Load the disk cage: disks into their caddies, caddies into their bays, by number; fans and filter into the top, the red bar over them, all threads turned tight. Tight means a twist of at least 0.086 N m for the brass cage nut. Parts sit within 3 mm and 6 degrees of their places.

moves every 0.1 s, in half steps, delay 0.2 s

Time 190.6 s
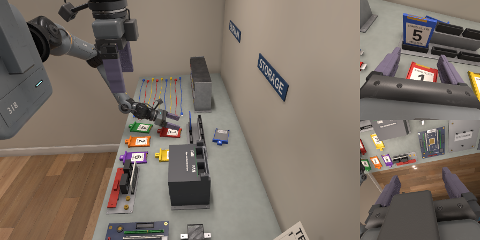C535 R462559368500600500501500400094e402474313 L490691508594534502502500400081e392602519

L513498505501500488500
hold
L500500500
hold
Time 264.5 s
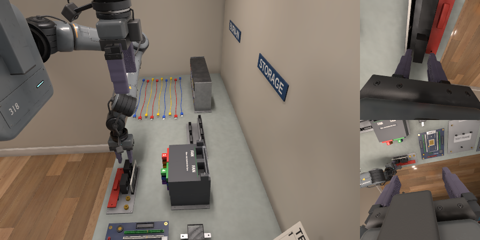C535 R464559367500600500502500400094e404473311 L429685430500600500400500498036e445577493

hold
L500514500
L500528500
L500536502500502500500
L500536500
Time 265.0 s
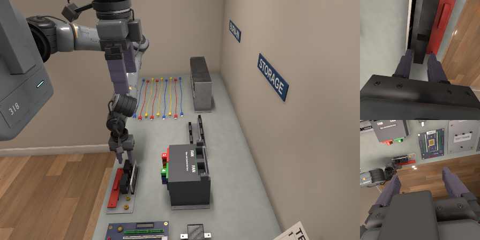C535 R464559367500600500502500400094e404473311 L429687431500600500400500498036e445579493

L500526500
L500510500500500500480
hold
hold
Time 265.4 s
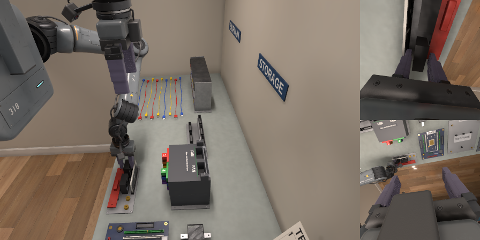C535 R464559367500600500502500400094e404473311 L429694431500600500400500499036e444582492

hold
hold
hold
L500498500
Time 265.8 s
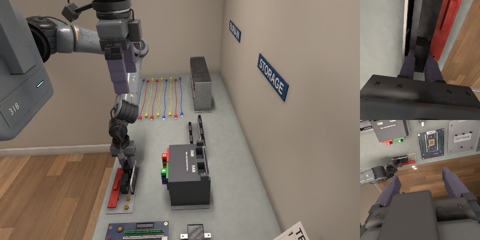C535 R464559367500600500502500400094e404473311 L429694431500600500400500499024e444582492

L500482500
L500464500
L504444501
L507428498
L513406497
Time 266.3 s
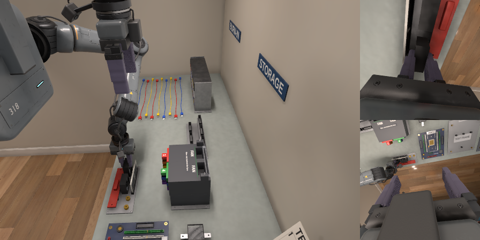C535 R464559367500600500502500400094e404473311 L429688431500600500400500499024e445578493

L519390496
L524382494e517414498
L531382491e513410499
Re500500502 L549392491e503416503
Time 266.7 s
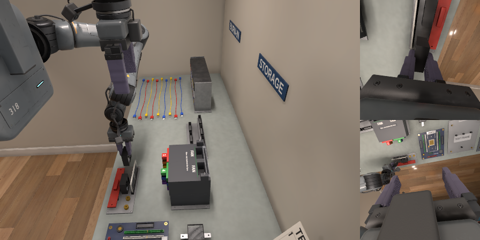C535 R464559367500600500502500400094e404473311 L432666430500600500400500499024e448563495

L568408492e500410502
L593436490e501422488
L612464488500498500500e506452483
L620486488e511482478
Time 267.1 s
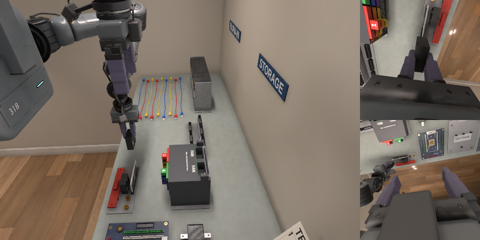C535 R464559367500600500502500400094e404473312 L445644428500600500400500499024e448544494

L626498489e518494469
L624508491
L624510491
L623516493
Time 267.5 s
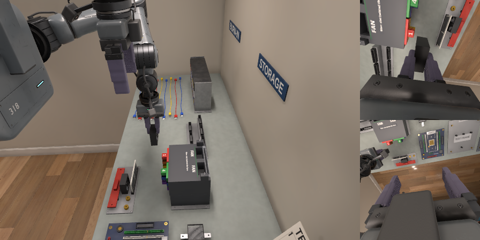C535 R464560367500600500502500400094e404473312 L471642425499600500400499498024e452542487

L621520494
L608526495
L592532495
L560538498
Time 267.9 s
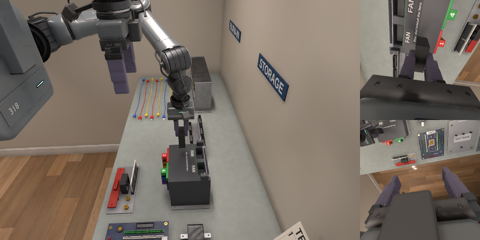C535 R464559367500600500502500400094e404473312 L498645424499600500400499498024e458546475

L529540499
L508530500
L502514500
hold
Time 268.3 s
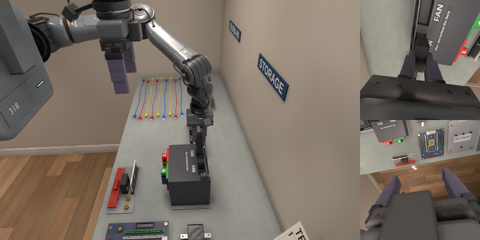C535 R464559367500600500502500400094e404473312 L509653423499600500400499498024e460551467

hold
hold
L500510500
L498520500
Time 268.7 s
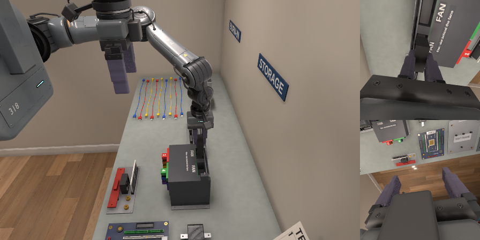C535 R464559367500600500502500400094e404473312 L509654423500600500400500498024e460552467

L499524498
L500524500
L500534500
L500540500
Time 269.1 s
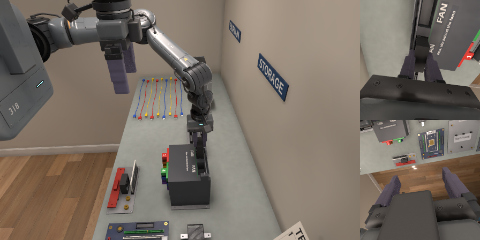C535 R464559367500600500502500400094e404473311 L509659423500600500400500498024e460555466

L500534500
L500526500
L498522500
L496520501
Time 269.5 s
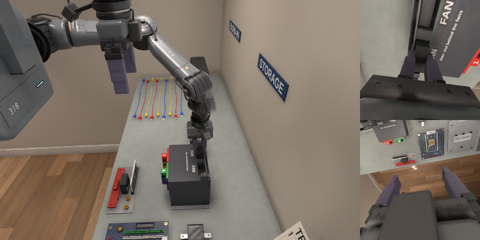C535 R464559367500600500502500400094e404473312 L509666423500600500400500498024e460559464

L495522503
L493526502
L493530502
L493532502
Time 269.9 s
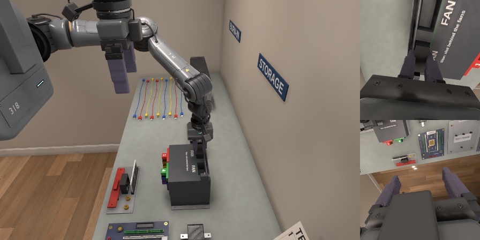C535 R464559367500600500502500400094e405473311 L509667423500600500400500498024e460560464

hold
L493530502
L496516501
L498504501
L500502502
hold
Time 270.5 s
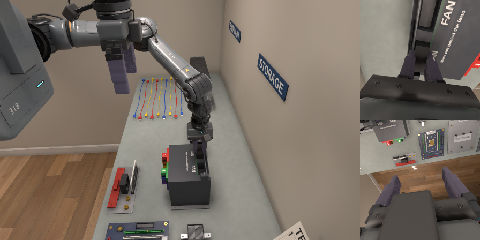C535 R464560367500600500502500400094e404473311 L509667423500600500400500498024e460560464

hold
hold
hold
L500502502500500500511
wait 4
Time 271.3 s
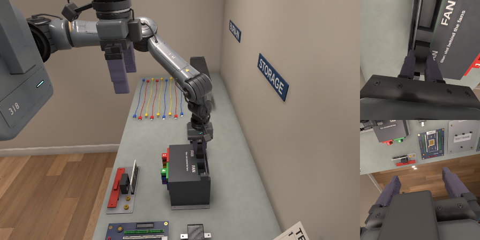C535 R464559367500600500502500400094e404473312 L509667423500600500400500498024e460560464

L500500500
L500496500
L500482500
L498466500
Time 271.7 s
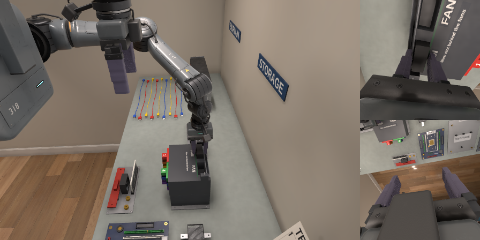C535 R464559367500600500502500400094e404473312 L509667423500600500400500498035e460560464

L490462498
L473468493
L441484490
L411496485
